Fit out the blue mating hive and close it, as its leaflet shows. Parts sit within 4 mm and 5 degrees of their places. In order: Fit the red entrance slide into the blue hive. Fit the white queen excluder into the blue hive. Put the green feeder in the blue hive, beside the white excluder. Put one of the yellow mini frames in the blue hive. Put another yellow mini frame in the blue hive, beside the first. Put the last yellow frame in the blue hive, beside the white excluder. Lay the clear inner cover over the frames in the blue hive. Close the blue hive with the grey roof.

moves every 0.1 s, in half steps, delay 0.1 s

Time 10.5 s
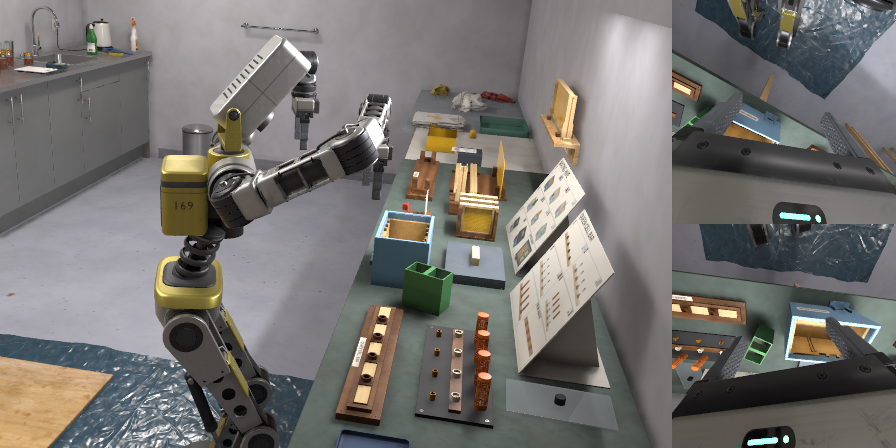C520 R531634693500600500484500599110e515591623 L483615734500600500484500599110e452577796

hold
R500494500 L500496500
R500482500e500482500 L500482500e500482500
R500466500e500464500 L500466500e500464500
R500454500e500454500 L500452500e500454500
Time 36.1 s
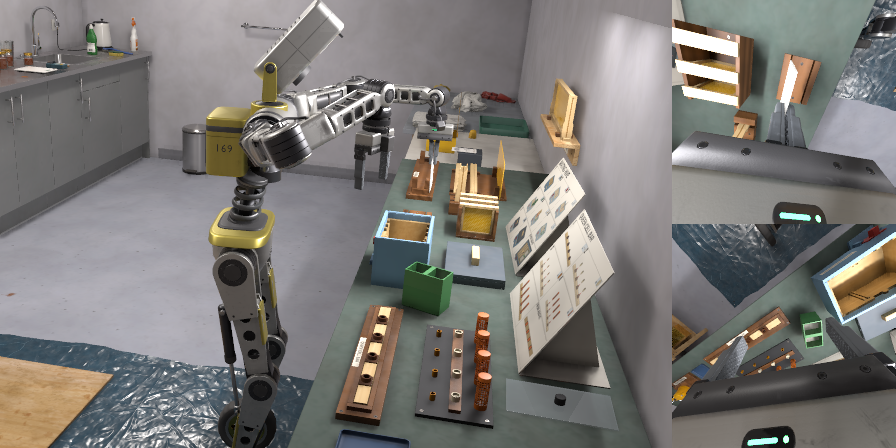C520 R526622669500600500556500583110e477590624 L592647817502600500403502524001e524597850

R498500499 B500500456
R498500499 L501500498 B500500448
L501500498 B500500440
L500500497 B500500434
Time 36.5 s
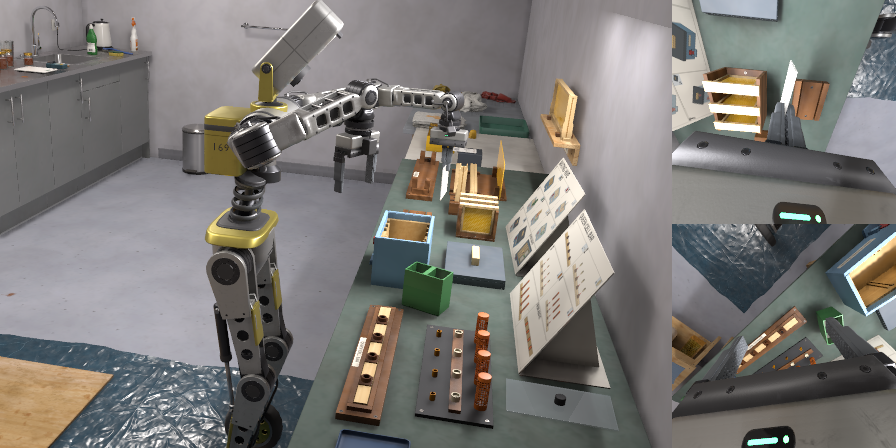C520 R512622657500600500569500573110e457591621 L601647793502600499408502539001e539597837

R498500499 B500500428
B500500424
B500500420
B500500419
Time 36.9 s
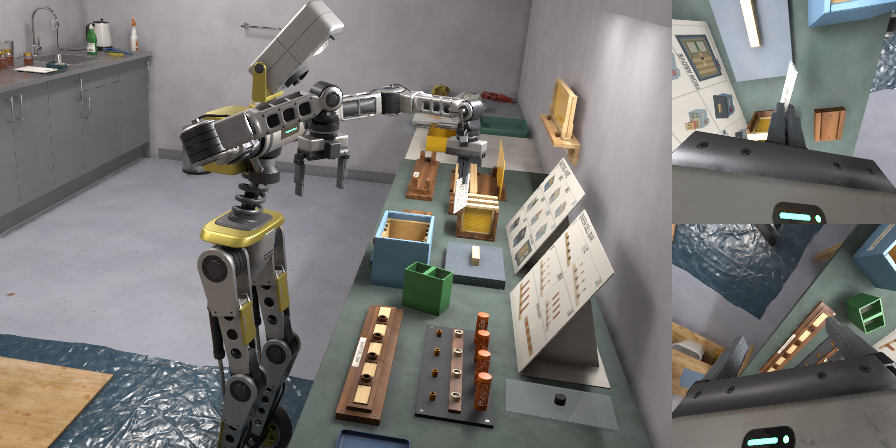C520 R489622646500600500583500555110e428591622 L607647757502600499420502559001e556597815

L501500498 B500500419
B500500420
B500500421
B500500425
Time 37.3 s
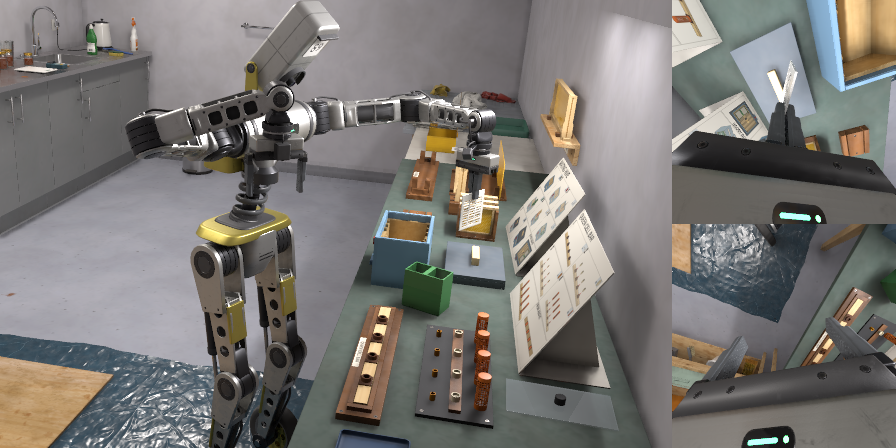C520 R463622639500600500594500534110e398591631 L604647719502600499436502577001e568597787

L499498502 B500500430
B500500436
B500500443
L502500501 B500500451
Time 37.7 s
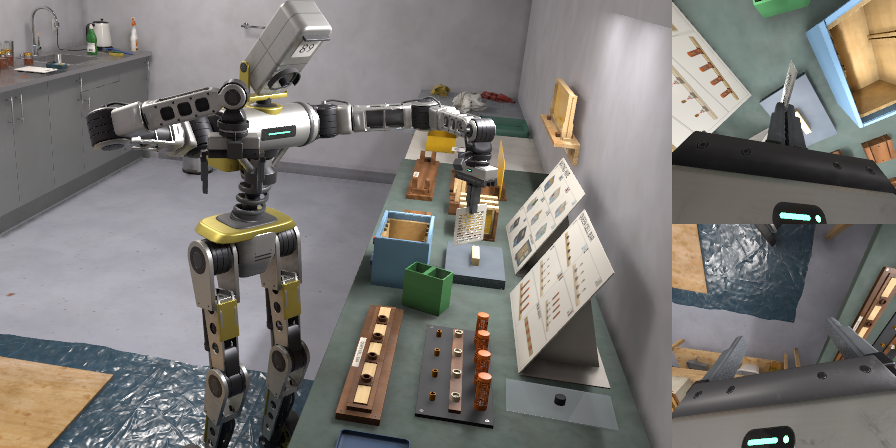C520 R444622639500600500598500518110e376591644 L597647694502600498450502586001e573597764

L502500501499500502500 B500500460
R503500500 B500500469
B500500479
L502502501 B500500490
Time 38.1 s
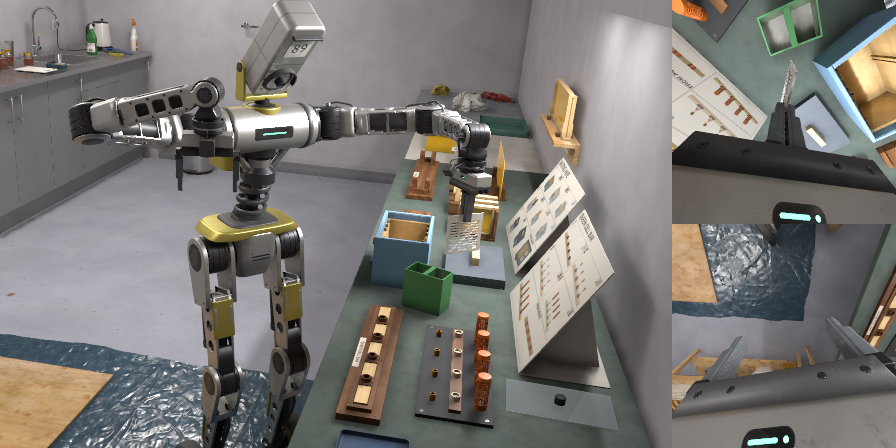C520 R434622640500600500600500508110e366590651 L591647680501600498458502591001e574597752

L502502504
L502500504
hold
R500500500
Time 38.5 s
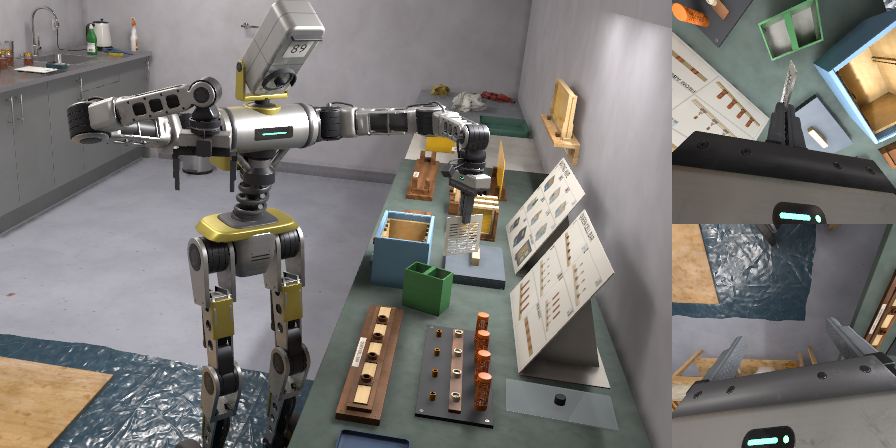C520 R433622640500600500600500508110e366590651 L591647680501600498458502591001e574597752

hold
hold
L497498503
L487492515500506500500
L474484530500514500500
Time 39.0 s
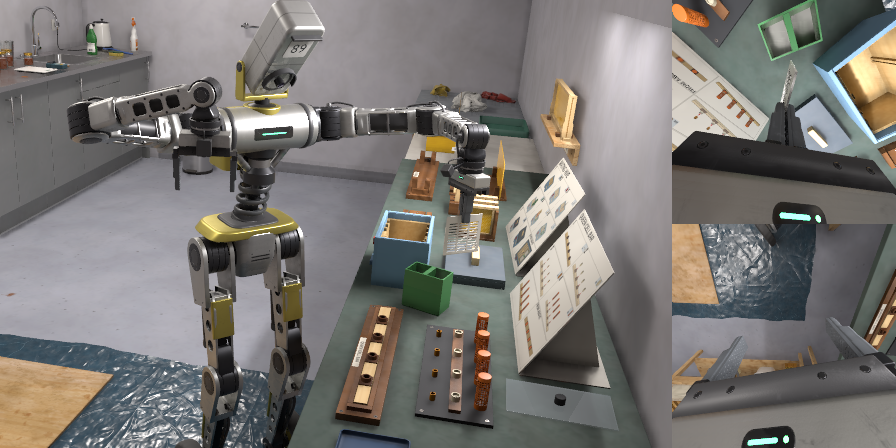C520 R433622640500600500600500508110e366590651 L590646681501600498460502592001e575597753

L459474549500524500500
L447466563503530500500
L439464569503534500500
L438462571503534500500
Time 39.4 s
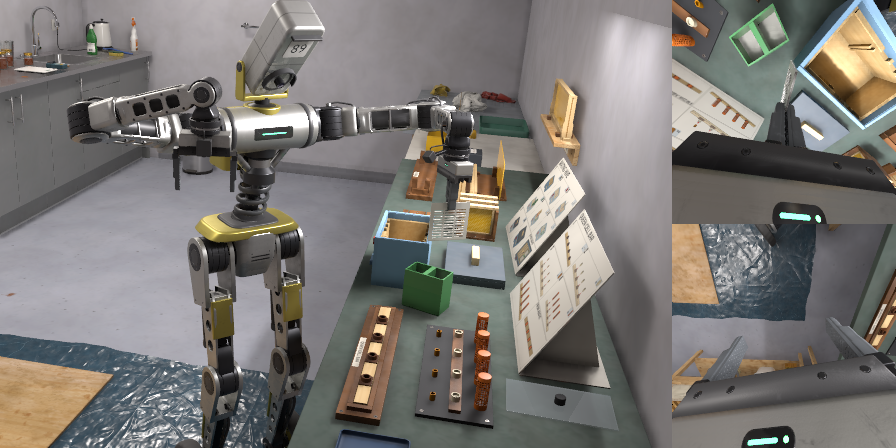C520 R433622640500600500600500508110e366590651 L578639696501600498483502598001e576595766

L439462572503534503500
L441464570503534503500
L446472562502536501500
L454484553503534500500
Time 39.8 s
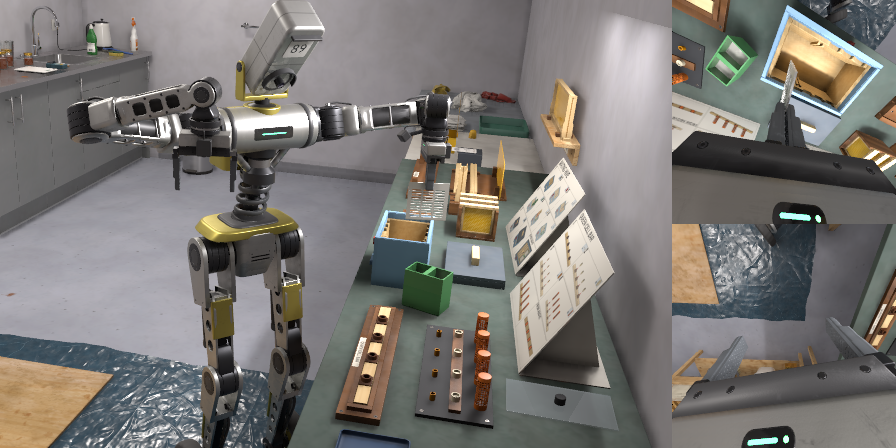C520 R433622640500600500600500508110e366590651 L566632710501600499508501600001e576595778

L459502547503526500500e495502536
L463522542502518501500e494504537
L474540530e496514531
L485548517502504501500
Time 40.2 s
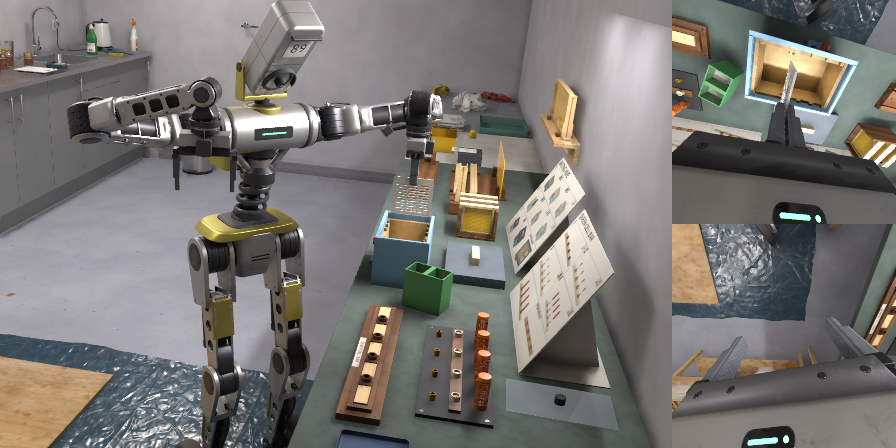C520 R433622640500600500600500508110e366590651 L560636717501600500519500598001e575597786

L495540506
L499524502500500500500
hold
L500502500
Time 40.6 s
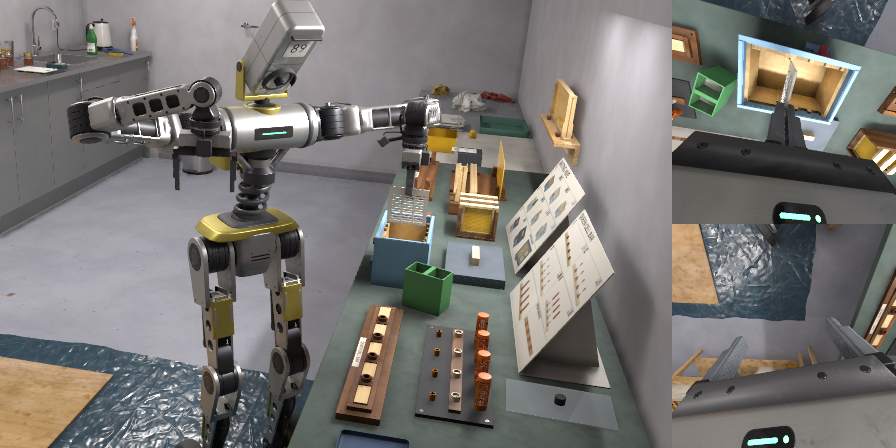C520 R433622640500600500600500508110e366590651 L559642718500600500520500598001e575599787

hold
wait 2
L500522500
L501544498
L501552498
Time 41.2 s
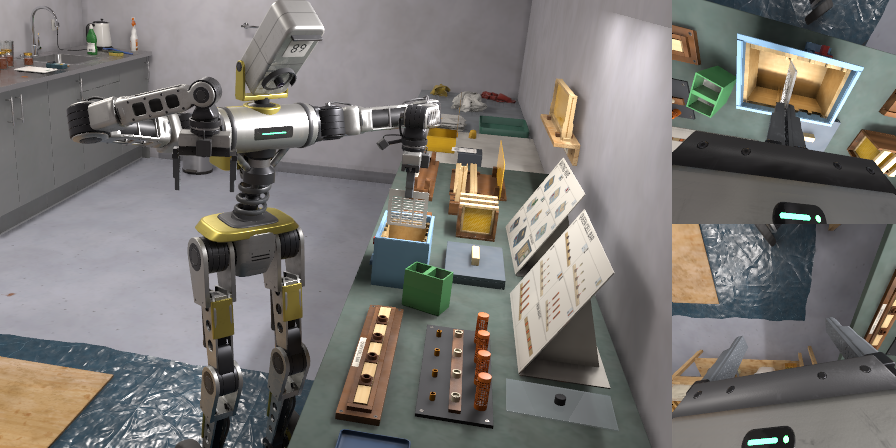C520 R433622640500600500600500508110e366590651 L559648718500600500520500598001e575600787

L500548500
L500540500
L500534500500498500500
L500544500
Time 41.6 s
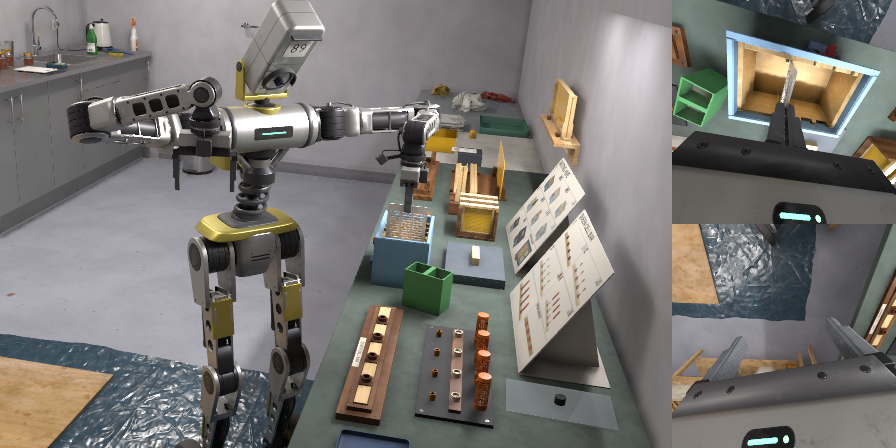C520 R433622640500600500600500508110e366590651 L559657717500600500519500598001e575603788

L500560500
L500570500
L500570500
L500560500
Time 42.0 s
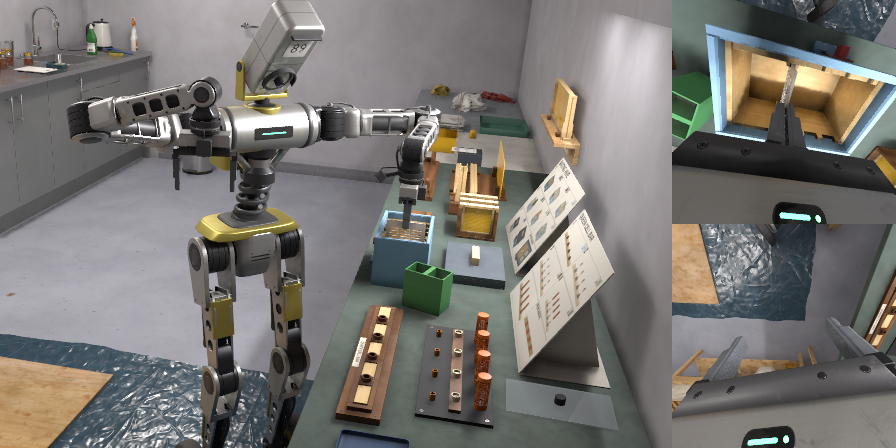C520 R433622640500600500600500508110e366590651 L559672718500600500519500598001e576607787

L500546500
L500528500e503500497
L500512500
hold
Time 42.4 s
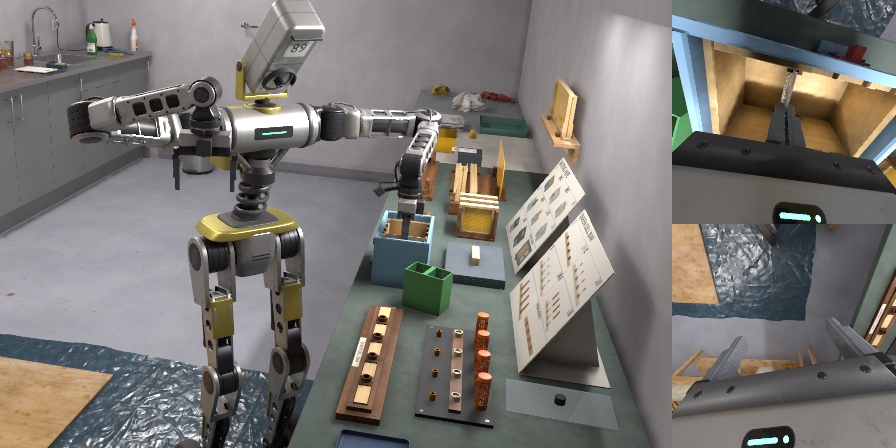C520 R433622640500600500600500508110e366590651 L559677717500600500519500598001e576607786

hold
hold
L500502500500500500514
hold
hold
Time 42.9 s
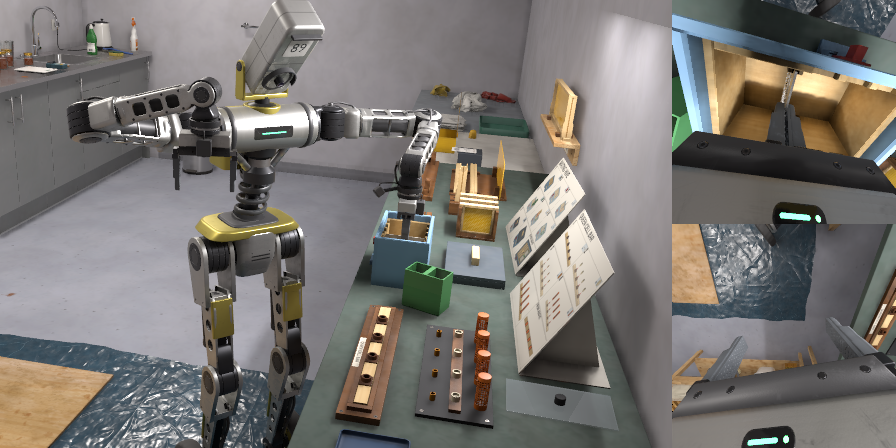C520 R433622640500600500600500508110e366590651 L559677717500600500519500598015e576608786

L500500500
L499488502
L499468502
L500448500
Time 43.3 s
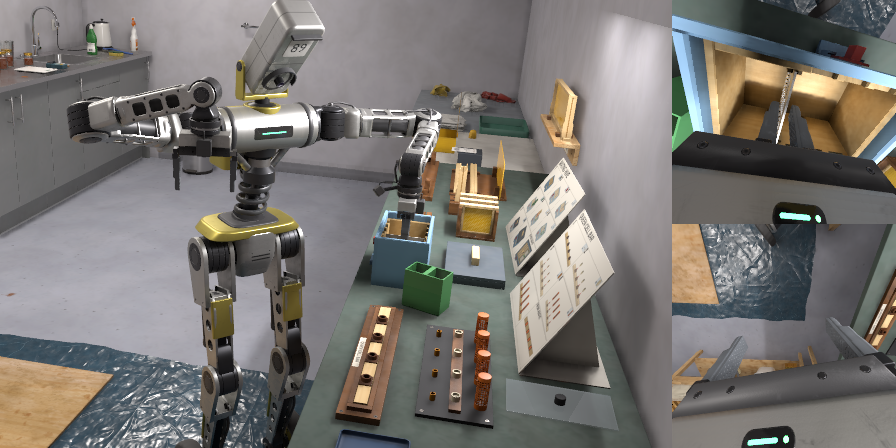C520 R433622640500600500600500508110e366590651 L559672718500600500519500598015e576607787

L501438498
L501428498500490500500
L500416497500478500500
L502412489502468501500
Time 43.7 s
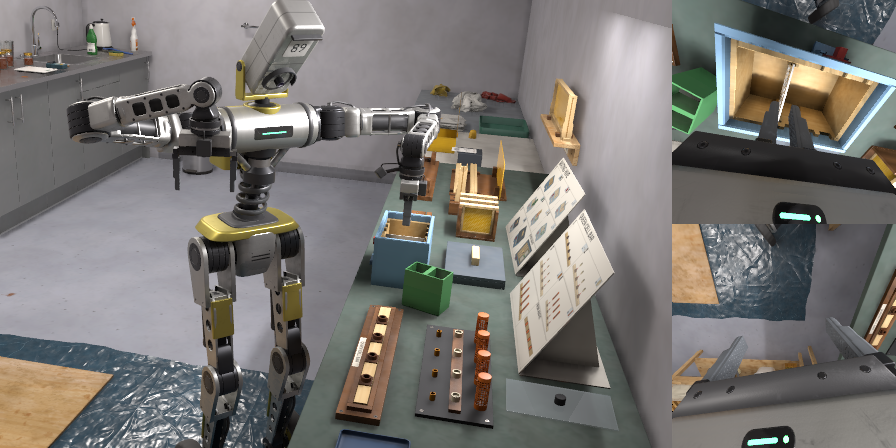C520 R433622640500600500600500508110e366590651 L559656717500600500508500600015e575604788

L506418476502464501500
L508438464500462500503e505472464
L510462458500462500500e503472457
L510482455500462500500
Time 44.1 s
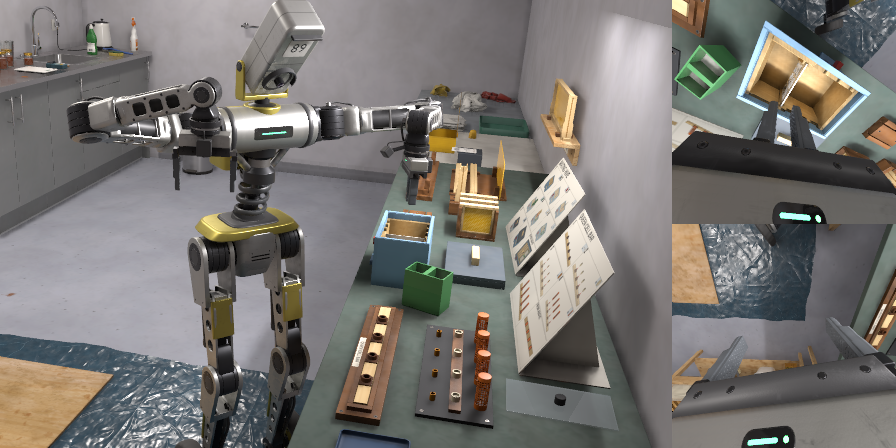C520 R433622640500600500600500508110e366590651 L561644709500600500480500598018e576598780

L511496454500464500503
L512508450500464500506
L513518442500462500500
L514526435500462500503
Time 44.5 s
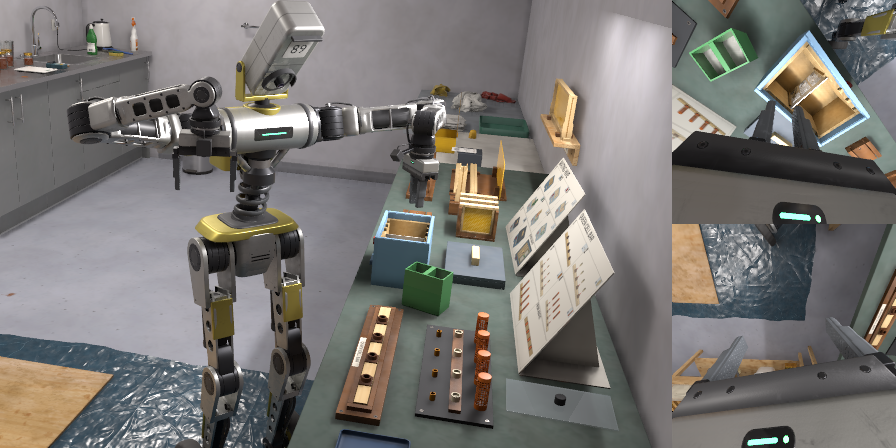C520 R433622640500600500600500508110e366591651 L563646698500600501454499589027e577597770

L517530430498464499500
L517532427498464499503
L518534425498462499500
L518534428500462500504
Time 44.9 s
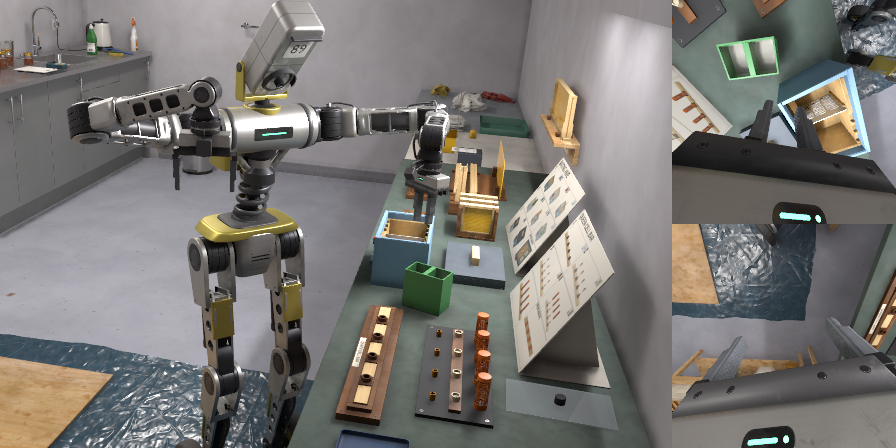C520 R433622640500600500600500508110e366591651 L566652684500600500434500575030e575598755

L516532434500464500500
L513532442498468499500
L511538451498472499500
L509546463498480499500
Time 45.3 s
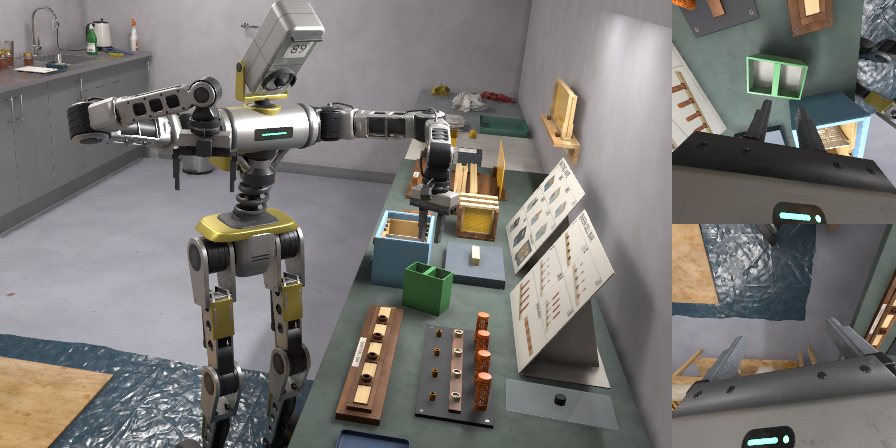C520 R433622640500600500600500508110e366591651 L569660671500600501418499557034e572601743

L506554476
L503548487
L501530493
L500512497
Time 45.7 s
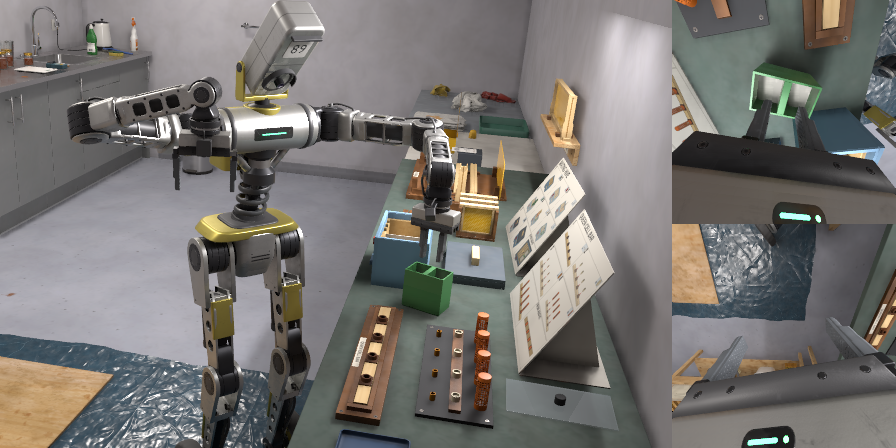C520 R433622640500600500600500508110e366591651 L570669668500600500415500553034e570606739

L500504500
hold
hold
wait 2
L500514503
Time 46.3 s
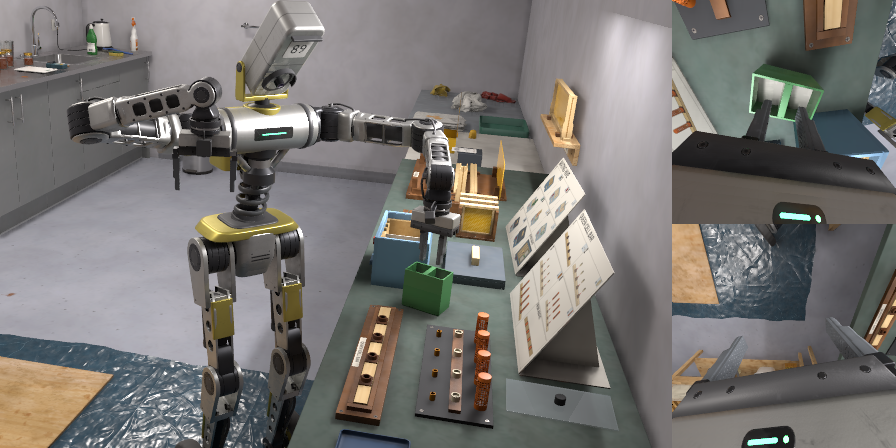C520 R433622640500600500600500508110e366591651 L570670667500600500416500554034e570606739

L500532503e500508500
L499546502e498514496
L498546499e497518492
L500540500
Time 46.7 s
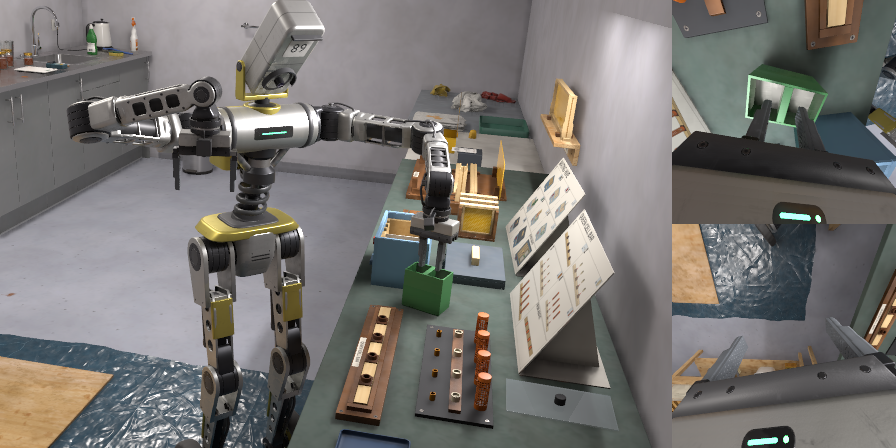C520 R433622640500600500600500508110e366590651 L570678668500600500415500553034e570609739

L500526500
L500516500
L500508500
hold
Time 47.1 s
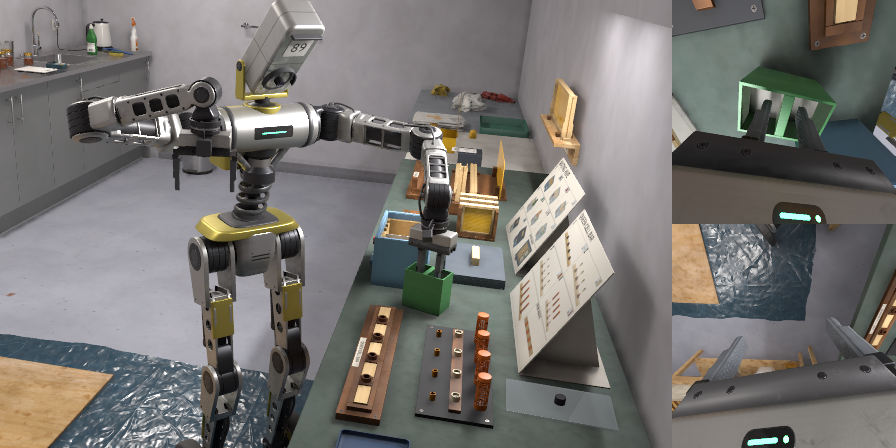C520 R433622640500600500600500508110e366590651 L570682668500600500416500553034e570611738

hold
L500500500500502500465
hold
hold
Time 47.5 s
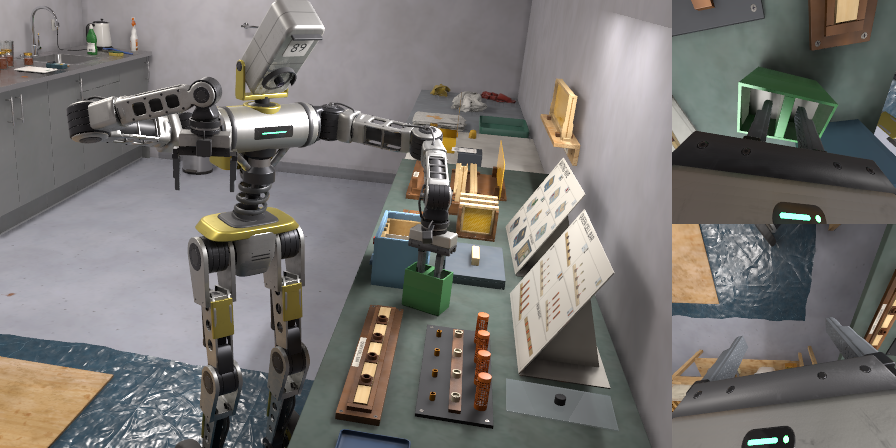C520 R433622640500600500600500508110e366590651 L570682668500600500416500554011e570611738

hold
L500496500
L500478500
L500456500
L500432497
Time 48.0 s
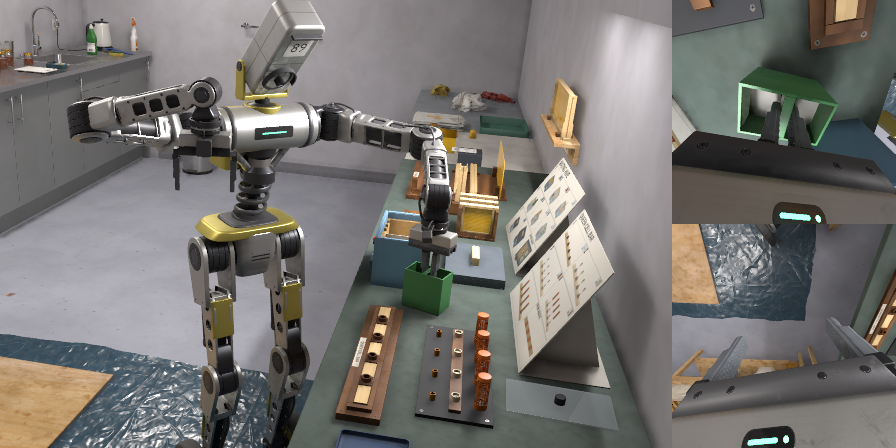C520 R433622640500600500600500508110e366590651 L570678668500600500416500554012e570609739

L498418499
L498400506
L495390514499498502500
L491392532499494502500
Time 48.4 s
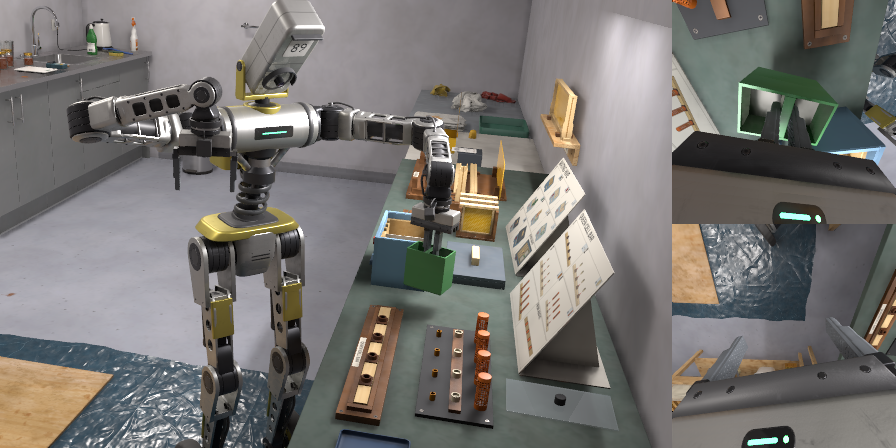C520 R433622640500600500600500508110e366590651 L570659669500600500416500554012e571601741

L482402551500490500500
L476416570500480500500e514462563
L471428581500472500500e513468576
L467442591502470501500e511474582
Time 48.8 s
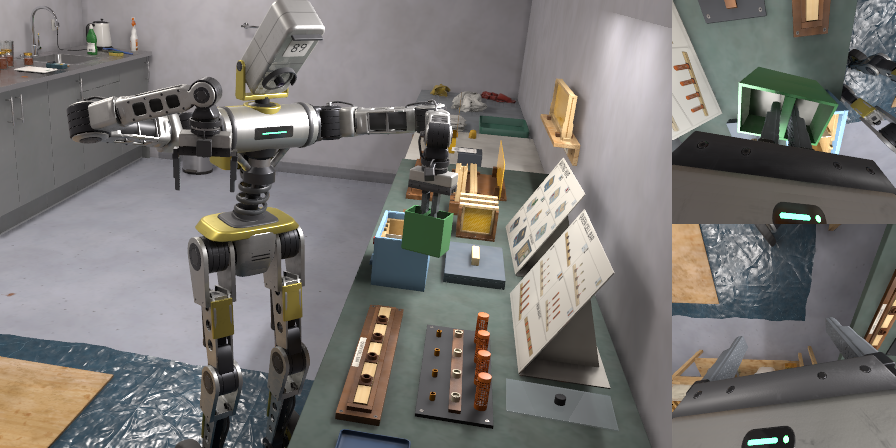C520 R433623640500600500600500508110e366590651 L566643681500600500410500545012e574593754

L466452596502470501500
L468472594500470500500
L473496582500472500500
L480528559502482501500
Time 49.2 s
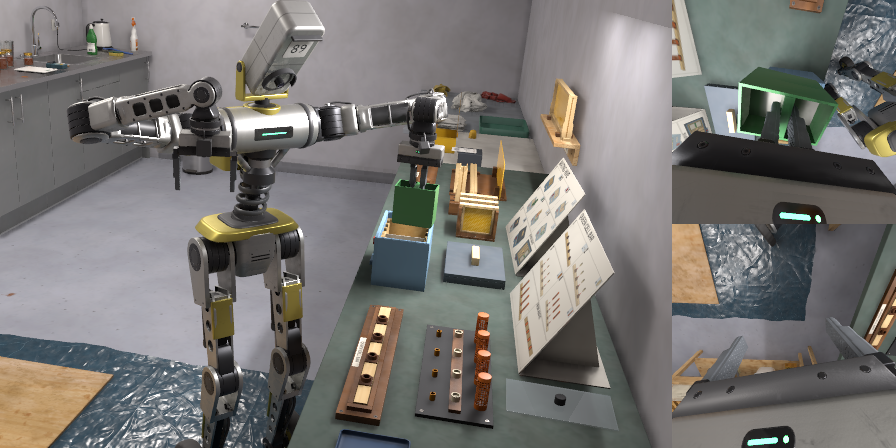C520 R433622640500600500600500508110e366590651 L559635700500600499403500524012e576592772

L487552536
L493548517
L498526506
L497508500
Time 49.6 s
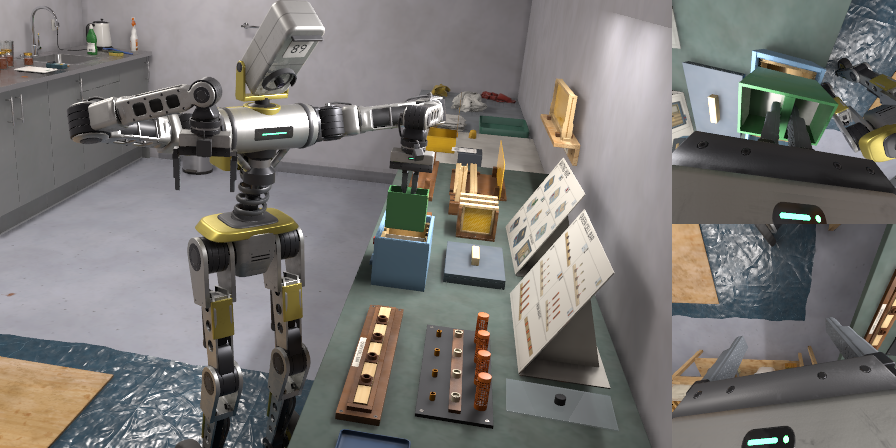C520 R433622640500600500600500508110e366590651 L557644707500600500402500519012e576596776

hold
hold
hold
hold
L500520500
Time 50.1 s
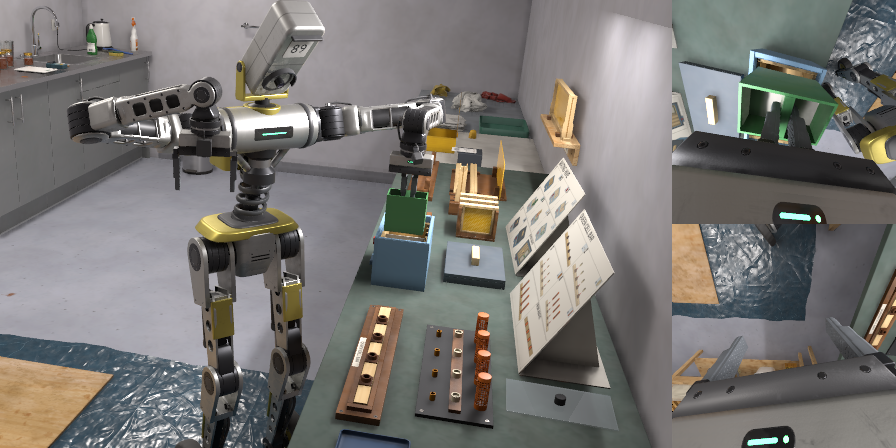C520 R433622640500600500600500508110e366590651 L557645707500600500402500519012e576596776

L500542500
L502560501
L500564500
L499568502
